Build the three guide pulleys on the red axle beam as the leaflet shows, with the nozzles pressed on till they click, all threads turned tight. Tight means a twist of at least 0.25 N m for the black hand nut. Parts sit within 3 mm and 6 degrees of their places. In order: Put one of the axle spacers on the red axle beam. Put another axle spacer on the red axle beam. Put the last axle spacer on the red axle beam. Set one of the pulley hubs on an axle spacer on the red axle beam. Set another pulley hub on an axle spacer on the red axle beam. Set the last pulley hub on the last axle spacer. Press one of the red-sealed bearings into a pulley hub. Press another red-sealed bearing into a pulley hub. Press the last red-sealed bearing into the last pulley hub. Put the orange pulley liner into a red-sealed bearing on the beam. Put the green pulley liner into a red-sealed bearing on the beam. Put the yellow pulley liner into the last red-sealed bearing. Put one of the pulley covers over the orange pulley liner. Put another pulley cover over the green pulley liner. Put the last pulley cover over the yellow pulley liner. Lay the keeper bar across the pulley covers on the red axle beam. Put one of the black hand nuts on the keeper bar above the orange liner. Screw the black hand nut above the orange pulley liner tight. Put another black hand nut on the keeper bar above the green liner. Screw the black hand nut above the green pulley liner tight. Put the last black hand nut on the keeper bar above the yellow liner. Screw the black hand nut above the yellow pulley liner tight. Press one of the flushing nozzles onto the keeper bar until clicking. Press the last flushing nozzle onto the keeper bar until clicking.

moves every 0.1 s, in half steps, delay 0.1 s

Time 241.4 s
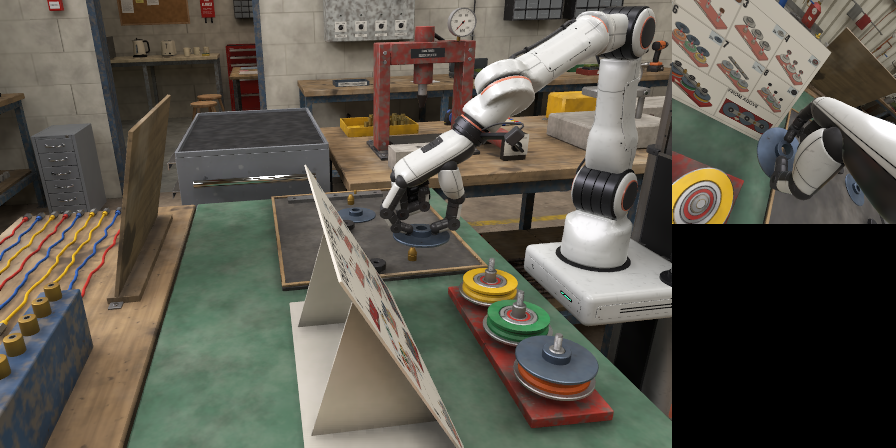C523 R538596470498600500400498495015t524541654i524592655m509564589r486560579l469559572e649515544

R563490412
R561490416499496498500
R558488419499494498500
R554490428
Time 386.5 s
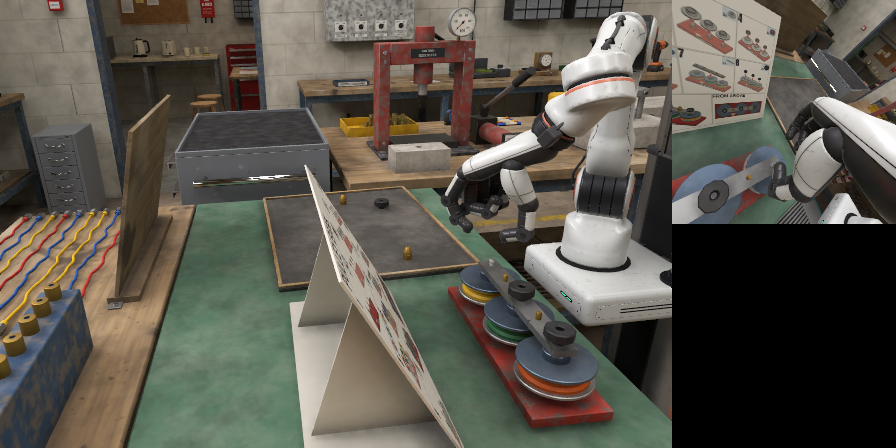C523 R561591457500600499424501565030t523531655i523602657m509562606r486557594l470555584e642519526

R473510609502486501500
R471512608502484501500
R472512606502482501500
R472514606501480502500
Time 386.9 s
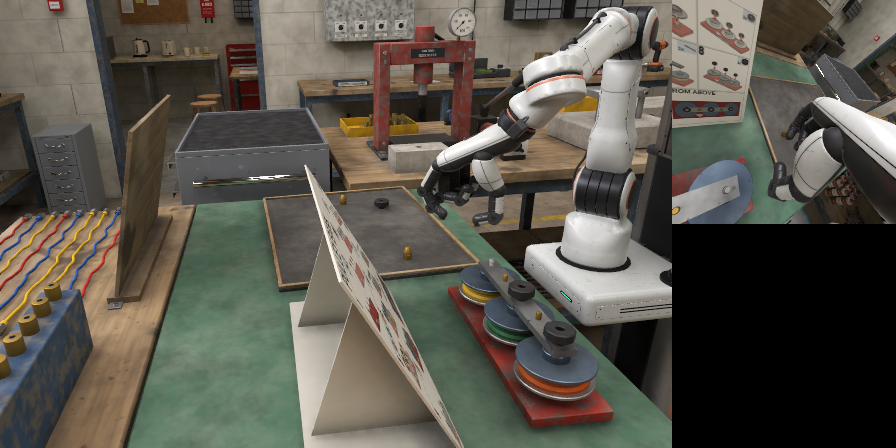C523 R555594480501600499417501556030t523531655i523602657m509562606r486557594l470555584e650515543

R471516610501478502500
R471516608501476502500
R471516608501474502500
R472516606501474502500
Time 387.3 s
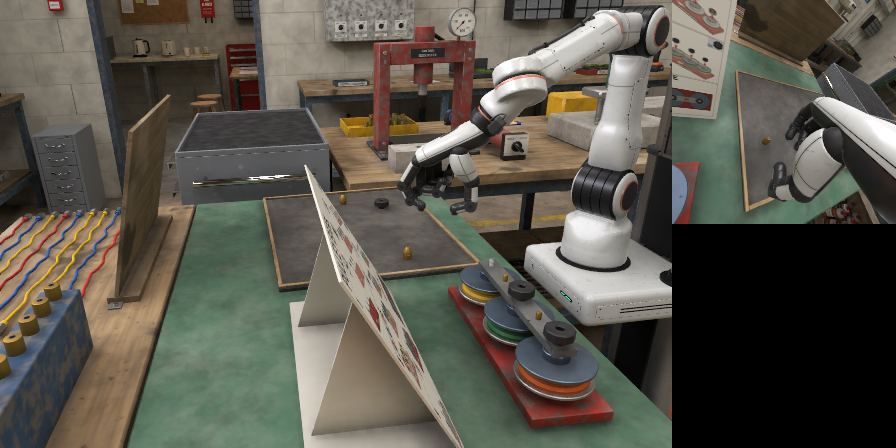C523 R547598506501600499407501537030t523531655i523602657m509562606r486557594l470555584e665515556

R472518606501474502500
R472518606501474502500
R472516604501476502500
R471514602501478502500
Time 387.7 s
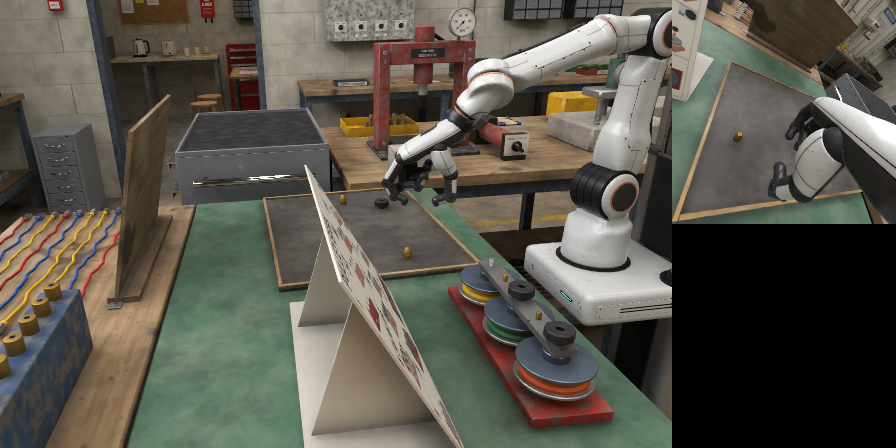C523 R542601527501600499402501520030t523531655i523602657m509562606r486557594l470555584e671516555

R472514600501480502500
R472514600501480502500
R472512600499482502500
R471514602499484502500
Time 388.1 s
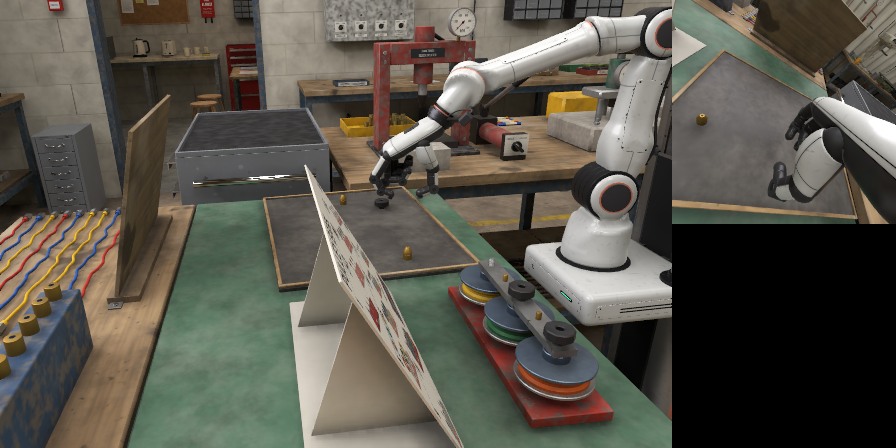C523 R536604548500600499400500504030t523531655i523602657m509562606r486557594l470555584e670515550

R471514602501486502500
R473514601501488502500
R476514591501488502500
R478516577502490501500
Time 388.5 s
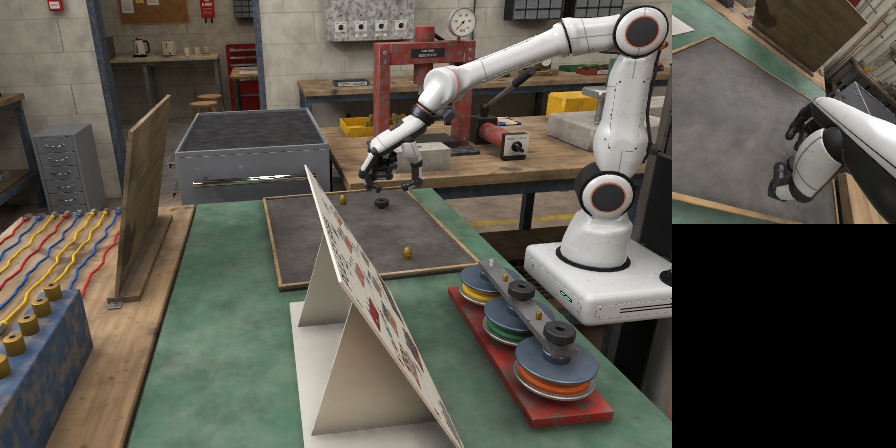C523 R530608570500600498400500493030t523531655i523602657m509562606r486557594l470555584e659514549

R483518560502494501500
R490520543502496501500
R493520531501496502500
R495518519
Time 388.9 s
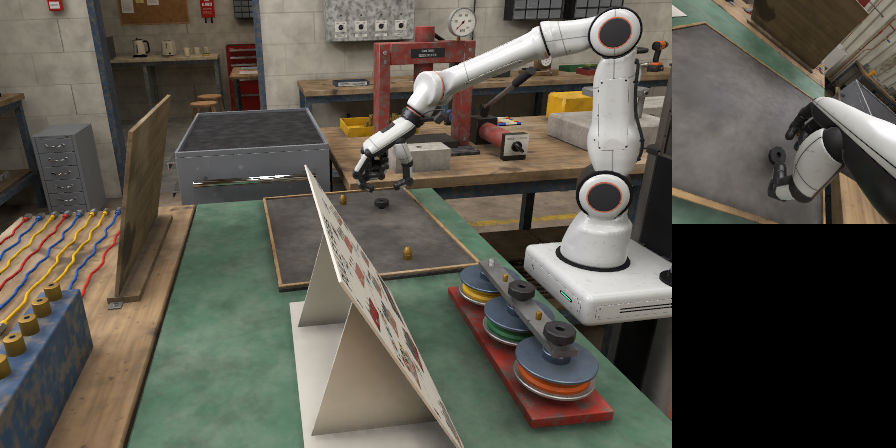C523 R526612583500600499401500487030t523531655i523602657m509562606r486557594l470555584e649515553

R497516512
R501510504
R502508501
hold
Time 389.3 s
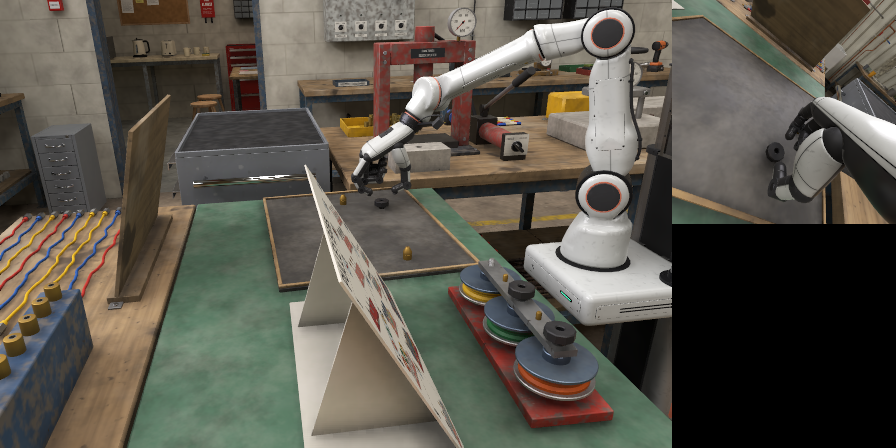C523 R526615585499600499401499487030t523531655i523602657m509562606r486557594l470555584e646515555

hold
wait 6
R502500499
hold
hold
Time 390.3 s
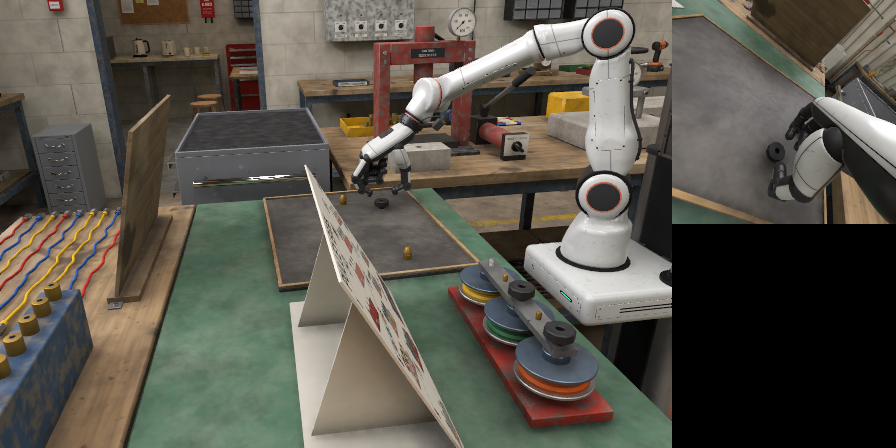C523 R526616585499600499401499487030t523531655i523602657m509562606r486557594l470555584e646515555

R497520495501498498500
R494538490t500503499i500497499
R496542493t500502500i500498499m500500499
R499526498t501506499i501494498m500500497r500500497l500500498
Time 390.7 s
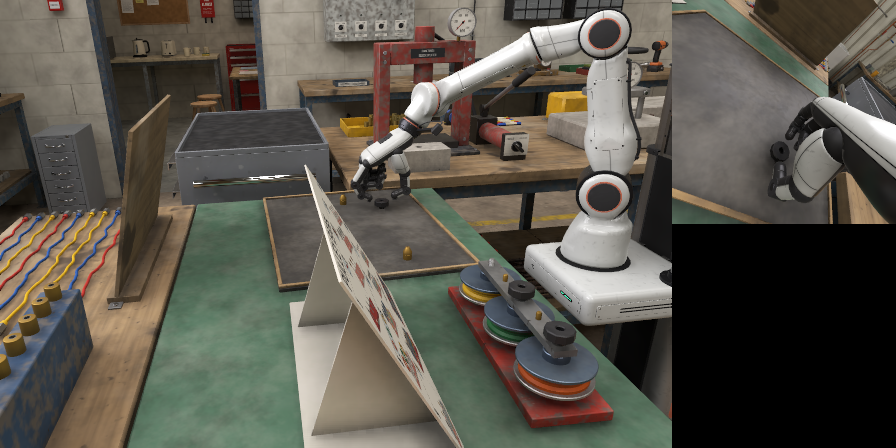C523 R525620584501600499401500486029t523531655i523601657m509562606r486557594l470555584e644515556

R501512498t500502500i500499500m499500500r499500500l500500501
Rt500501500i500499500m500500501r500500501l500500501
R502500501
Rt500502500i500497500
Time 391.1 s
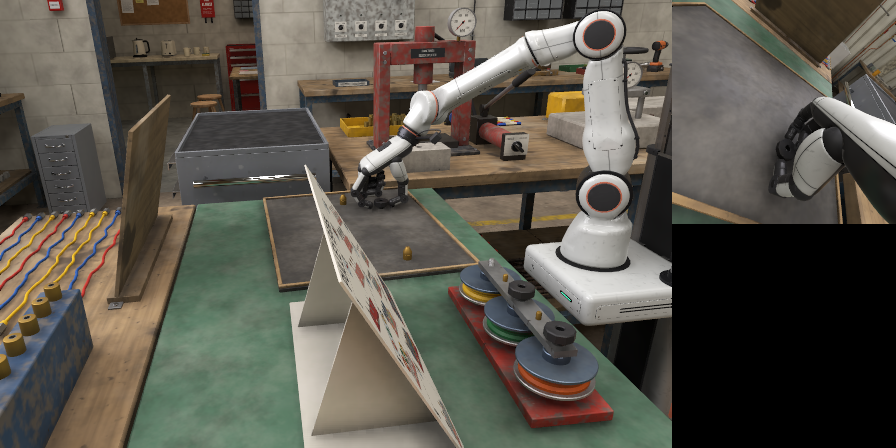C523 R525624583500600500401500486023t523535655i524598656m509562605r486557593l470555584e642516556

Rt501505500i501495501
hold
Rt500499500i499500500
R502500499t500503498i500496498m500500498r500500498l501500498
